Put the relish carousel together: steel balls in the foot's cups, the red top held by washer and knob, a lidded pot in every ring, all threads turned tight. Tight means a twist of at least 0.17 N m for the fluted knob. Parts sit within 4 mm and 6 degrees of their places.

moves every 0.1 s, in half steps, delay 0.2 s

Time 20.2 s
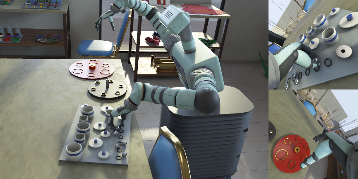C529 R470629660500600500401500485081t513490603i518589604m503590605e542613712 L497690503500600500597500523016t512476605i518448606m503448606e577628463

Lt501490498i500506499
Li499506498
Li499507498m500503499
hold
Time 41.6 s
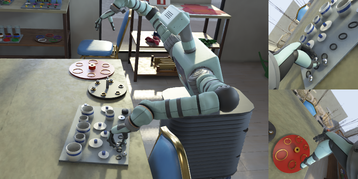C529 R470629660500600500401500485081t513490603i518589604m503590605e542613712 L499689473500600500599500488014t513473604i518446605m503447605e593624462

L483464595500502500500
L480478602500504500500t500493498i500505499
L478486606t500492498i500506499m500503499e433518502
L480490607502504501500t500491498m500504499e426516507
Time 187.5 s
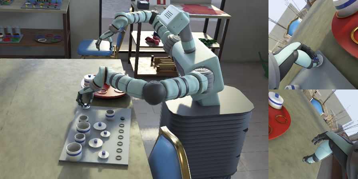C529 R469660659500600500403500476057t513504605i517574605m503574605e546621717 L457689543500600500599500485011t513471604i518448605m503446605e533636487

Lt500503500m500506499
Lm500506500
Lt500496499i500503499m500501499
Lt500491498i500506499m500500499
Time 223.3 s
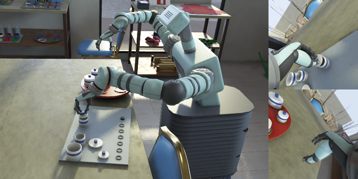C529 R469660659500600500403500476057t513504605i517574605m503574605e546621717 L460678508500600500598500519007t513469604i518450605m504450605e548628475

L503502499t500501500i500499500m500499500
Li500498500
Lt500502500i500498500m500498500
Lt500502500i500497500m500497500
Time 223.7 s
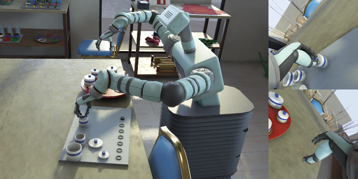C529 R469660659500600500403500476057t513504605i517574605m503574605e546621717 L460681508500600500598500519008t513470605i518449605m504450605e548630475

Lt500506500i500494500m500494500
Lt500512500i500489500m500489500
Lt500516500i500485500m500485500
Lt500517500i500486500m500485500
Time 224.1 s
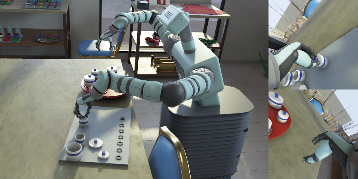C529 R469660659500600500403500476057t513504605i517574605m503574605e546621717 L460681508500600500598500519015t513473605i518446605m504446605e548630475

hold
hold
hold
L502500501
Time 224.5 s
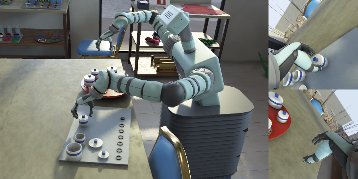C529 R469660659500600500403500476057t513504605i517574605m503574605e546621717 L460681508500600500598500519049t513491605i518429605m504429605e548630475

L498512499
L498524496t500496500i500503500m500503500
L499524497t500497500i500502500m500501500
L503518499t500492500i499505500m500502500
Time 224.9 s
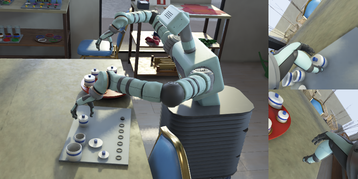C529 R469660659500600500403500476057t513504605i517574605m503574605e546621717 L460682508500600500598500519053t513494605i518428605m504428605e547630475

L503508499t500499500i500501500
Lt500495500i500504500m500503500
Lt500501500i500501500
Lt500499500i500502500m500503500
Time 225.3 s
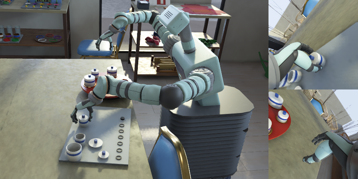C529 R469660659500600500403500476057t513504605i517574605m503574605e546621717 L459687508500600500598500519045t513488605i518432605m504430605e547632475

Lt500496500i500505500m500505500
Lm500505500
Lt500496500i500505500m500505500
Lt500501500i500499500m500505500
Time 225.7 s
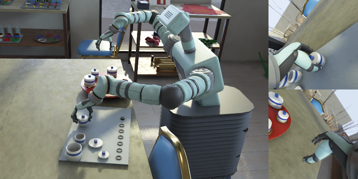C529 R469660659500600500403500476057t513504605i517574605m503574605e546621717 L459687508500600500598500519040t513487605i518435605m504434605e547632475

Lt500499500i500501500m500501500
Lt500493499i500505499m500501499
Lt500487498i500508499m500502499
Lt500490498i500506499
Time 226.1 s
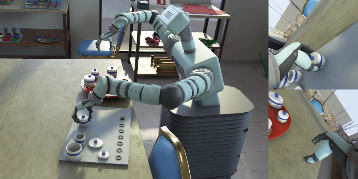C529 R469660659500600500403500476057t513504605i517574605m503574605e546621717 L459687508500600500598500519038t513488605i518436606m504438606e547632475

Lt501490498i499506499m500503499
hold
hold
L503476502
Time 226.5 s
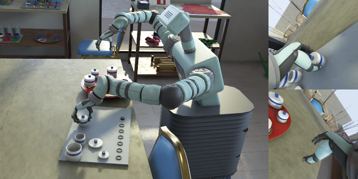C529 R469660659500600500403500476057t513504605i517574605m503574605e546621717 L459687508500600500598500519036t513486604i518437605m504437605e547632475

L505452508
L508438528500504500500
L515434553500508500500
L520446575500510500500t500488498i500508498
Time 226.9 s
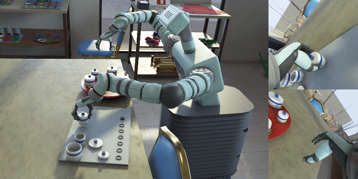C529 R469660659500600500403500476057t513504605i517574605m503574605e546621717 L460682508500600500598500519036t513485604i517437605m504438605e547630475

L525464590500512500500t501487498i500509498m500504499e478478524
L528476596500516500500t501486498e472480530
L527484598500516500500
L526488600502516501500
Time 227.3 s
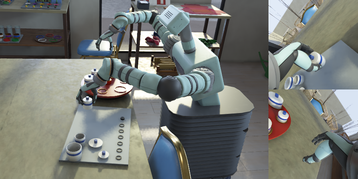C529 R469660659500600500403500476057t513504605i517574605m503574605e546621717 L463671524500600500599500512035t513485604i518437605m504438605e544625479

L528488601502518501500
L529488599501516498500
L527490598501514498500
L526494593502512501500
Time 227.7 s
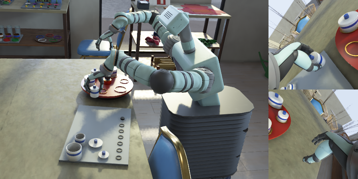C529 R469660659500600500403500476057t513504605i517574605m503574605e546621717 L468669547499600500600501498035t513485604i518437605m503438605e537622486

L523500582502510501500
L516512554
L510522527
L505516508
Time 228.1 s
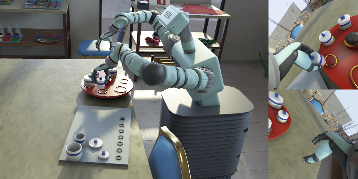C529 R469660660500600500403500476057t513504605i517574605m503574605e546621717 L473668568500600500599500489035t513485604i518437605m503438605e530620497

hold
hold
hold
L504508498
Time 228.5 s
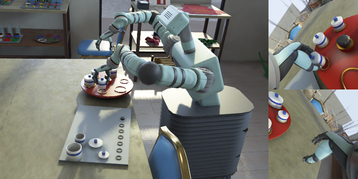C529 R469660659500600500403500476057t513504605i517574605m503574605e546621717 L474672571500600500599500489035t513485604i518437605m503438605e528622500

L505522496
L505524496
L504518498t500490498i500507499m500503499
L503510499t500497500i500502500m500501500
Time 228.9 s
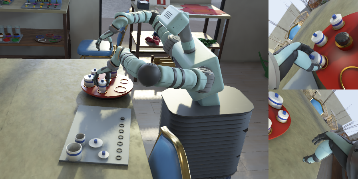C529 R469660660500600500403500476057t513504605i517574605m503574605e546621717 L474676571500600500599500489035t513485604i518437605m503438605e527623499

Lt500501500i500499500m500499500
Lt500501500i500499500m500499500
Lt500501500i500498500m500498500
Lt500502500i500498500m500497500
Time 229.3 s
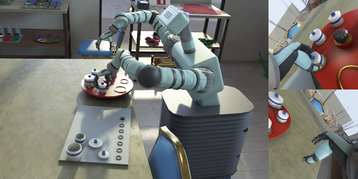C529 R469660659500600500403500476057t513504605i517574605m503574605e546621717 L474678571500600500599500489038t513487605i518436605m503437605e527625499

Lt500505500i500495500m500494500
Lt500506500i500494500m500493500
Li500495500
Lm500497500
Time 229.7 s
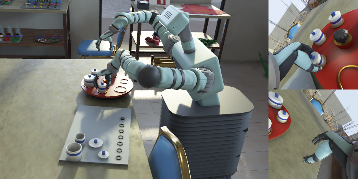C529 R469660659500600500403500476057t513504605i517574605m503574605e546621717 L474678571500600500599500489045t513490605i518432605m503432605e527625499

L502492497
L502472492
L504454481
L507452453500498500500
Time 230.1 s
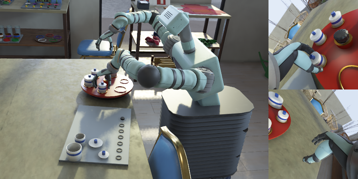C529 R469660659500600500403500476057t513504605i517574605m503574605e546621717 L474677571500600500599500489052t513493605i518428605m503428605e527625499

L511462425500496500500t500497500i500504500m500503500e541484448
L509478407500492500500t500491500i500509500m500509500
L511492401500490500500t500488500i500512500m500512500
L510500399500488500500t500489500i500507500m500511500
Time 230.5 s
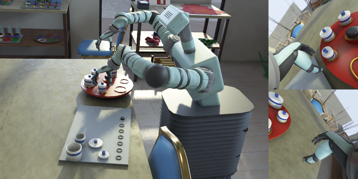C529 R469660659500600500403500476057t513504605i517574605m503574605e546621717 L476668559499600500600501491049t513492605i518430605m503430605e534620491

L510504399498488499500t500497500m500501500
L512504400498486499500i500502500m500502500
L512502400498486499500t500500499i500501500
L511502401500486500500t500494498i500504499m500504499
